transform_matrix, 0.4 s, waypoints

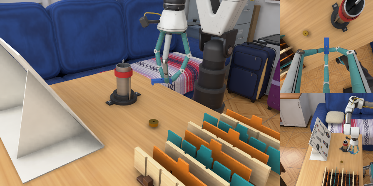R 414 99 99, 1 0 -100, -88 -47 -1, 16, tips 0 -14 199, 13 8 199, -12 7 199. Camera 946 563 391, -60 -67 -44, -75 66 2
matrix: 0.466 -0.885 0.007 0.414 -0.885 -0.466 0.003 0.099 0.000 -0.008 -1.000 0.099; gripper: 0.016; thumb: 0.000 -0.014 0.199; index: 0.013 0.008 0.199; middle: -0.012 0.007 0.199

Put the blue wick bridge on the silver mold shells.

matrix: 0.783 -0.621 0.012 0.456 -0.622 -0.783 -0.003 0.001 0.011 -0.005 -1.000 0.178; gripper: 0.002; thumb: 0.000 -0.006 0.196; index: 0.001 0.000 0.194; middle: 0.000 0.000 0.194
